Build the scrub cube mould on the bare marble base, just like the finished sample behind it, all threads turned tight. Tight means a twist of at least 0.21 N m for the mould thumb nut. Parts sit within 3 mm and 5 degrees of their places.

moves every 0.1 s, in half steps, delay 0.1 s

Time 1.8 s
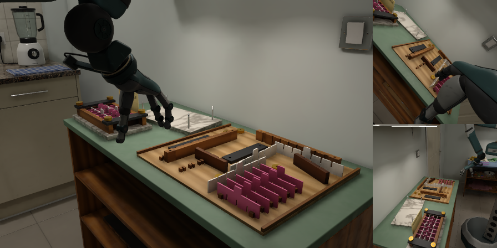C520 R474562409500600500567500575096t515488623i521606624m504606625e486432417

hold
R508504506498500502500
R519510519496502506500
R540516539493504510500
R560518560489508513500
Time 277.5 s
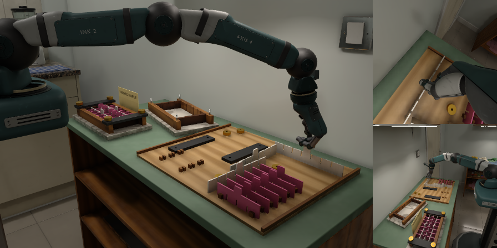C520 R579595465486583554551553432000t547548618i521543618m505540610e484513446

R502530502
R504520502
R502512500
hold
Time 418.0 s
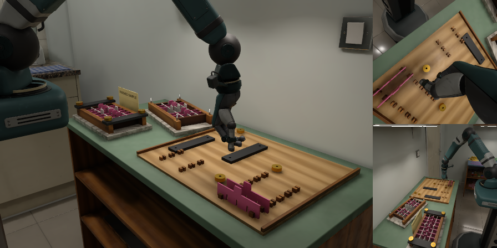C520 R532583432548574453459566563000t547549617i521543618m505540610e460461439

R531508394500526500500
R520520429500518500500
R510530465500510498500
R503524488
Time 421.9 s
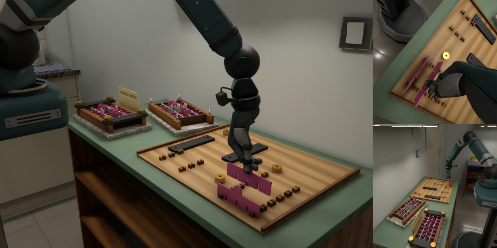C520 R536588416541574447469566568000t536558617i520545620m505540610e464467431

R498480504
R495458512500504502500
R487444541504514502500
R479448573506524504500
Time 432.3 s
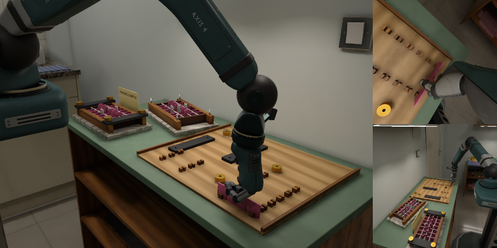C520 R521599412459573555531568433000t547549618i520539617m505540610e470478417

hold
Rt491509497
hold
Rt492508498
Rt492504499
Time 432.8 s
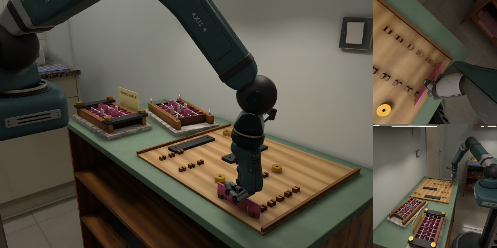C520 R521599412459573555531568433000t539556615i520539617m505540610e470478417

Rt493504499
Rt493505498
Rt493505498
Rt493505498
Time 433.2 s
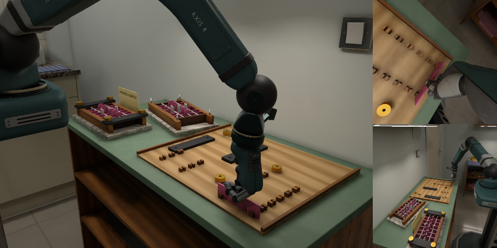C520 R521599412459573555531568433000t536557615i520540617m505540610e470478417

hold
Rt495504499
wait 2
R500490500
R500478500
R500464500
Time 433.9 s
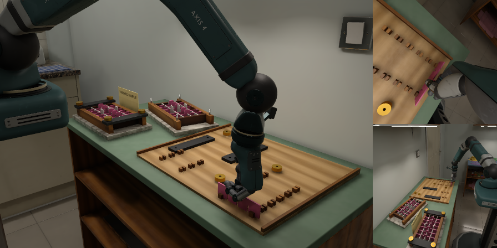C520 R521597412459573555531568433000t536558615i520541618m505540610e469477417

R500458500
R500458498
R500464498500500500500
R500478500
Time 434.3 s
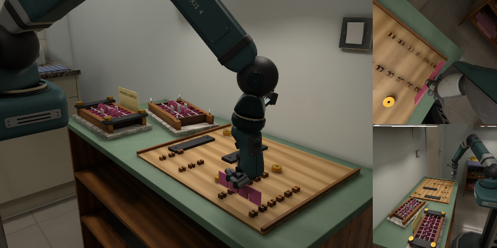C520 R521589411460573555531568433000t536558615i520541618m505540610e466472418

hold
hold
hold
R498480502500498500500
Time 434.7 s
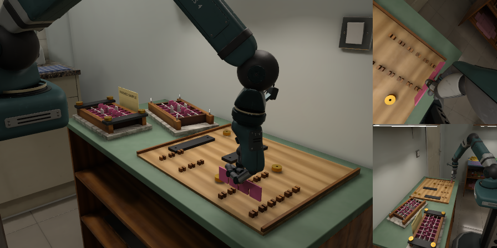C520 R521588412460573555531568433000t536558615i520541618m505540610e466471418

R497458510500494498500
R496444532502476498500
R495446556504456496500
R493464576504442496500
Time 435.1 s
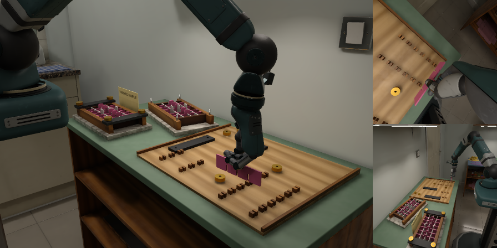C520 R520578418452573549543568440000t536558615i520541618m505540610e462465423

R491484584504436496500
R489496585504436496500
R489498585504436494500
R489498585504434494500
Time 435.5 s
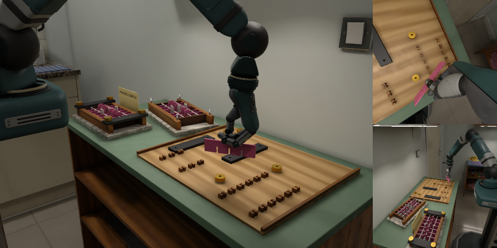C520 R517576435438574525567567469000t536558615i520541618m505540610e460462433

R487500585504434496500
R487500587504434496500
R485500587504434496500
R485500585502436496500
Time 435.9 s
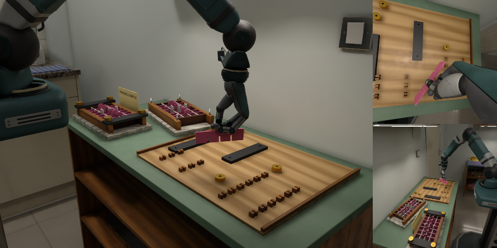C520 R514576450435576499576565501000t536558615i520541618m505540610e459461440

R485500585502436496500
R485498585502436496500
R483498587502434496500
R483500585502434496500
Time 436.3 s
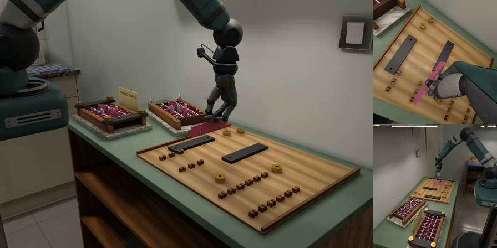C520 R511576469446578468566563542000t536558615i520541618m505540610e457460453

R481500585502436496500
R481500583502436496500
R481500585502434496500
R481500585502434496500
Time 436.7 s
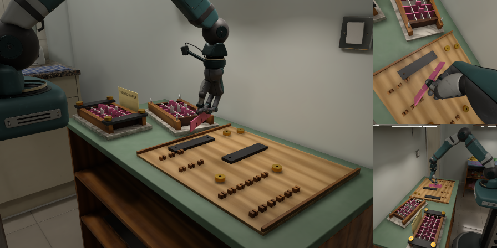C520 R508576486469580448540560569000t536558615i520541618m505540610e454461463

R479500583502436496500
R479500583502436496500
R479500581502436496500
R479500581502434496500
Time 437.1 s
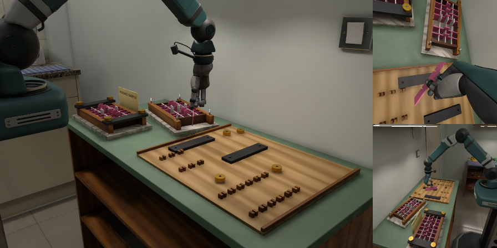C520 R505576503498581441506559581000t536558615i520541618m505540610e450462472

R479498581502434494500
R479500579502434494500
R479500579500436496500
R479500579500434496500
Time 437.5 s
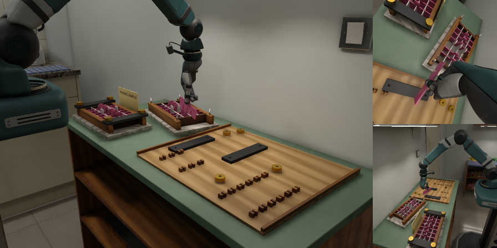C520 R502576520528581448470559575000t536558615i520541618m505540610e446464480

R481500577500434494500
R481502577500434494500
R481500577500434494500
R481500577500434494500
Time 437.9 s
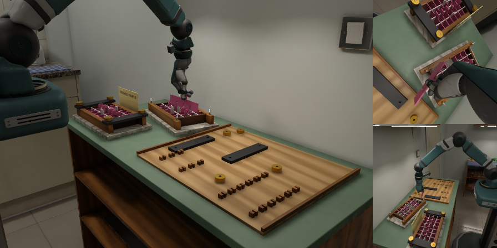C520 R499576537552579468441560553000t536558615i520541618m505540610e443467487

R481500575500434492500
R483500575500436492500
R483502575500436492500
R485502575500434492500
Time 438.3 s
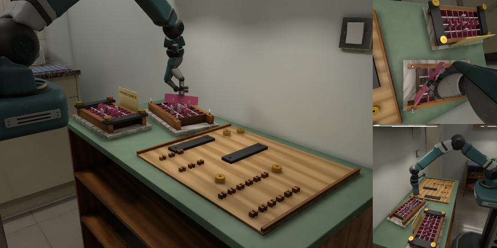C520 R496576554565576496426564521000t536558615i520541618m505540610e440471493

R485502573500434492500
R488514569500438492500
R488528563500446492500
R493538542500464494500
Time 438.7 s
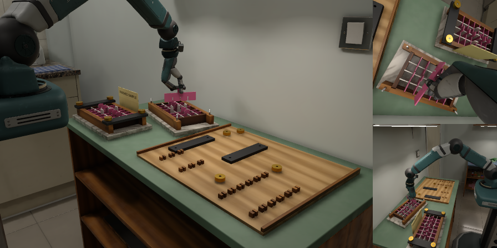C520 R493579570564573525428568488000t536558615i520541618m505540610e438477499

R497538520500482496500
R500524504502494498500
R500510500
hold
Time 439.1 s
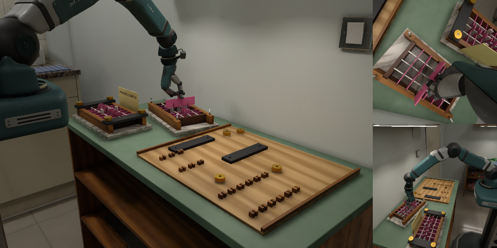C520 R493584573563571530430569482000t536558615i520541618m505540610e439481501

hold
R498502500
R498506500
R498510498500498500500
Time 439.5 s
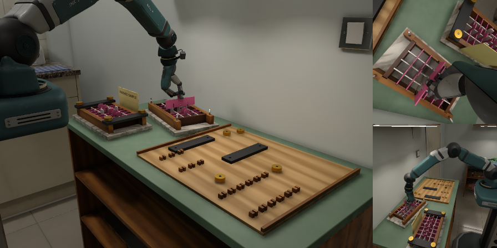C520 R492585573563571530430569483000t536558615i520541618m505540610e439481501

R500512498
R500512498
R500512498
R500512498500498500500
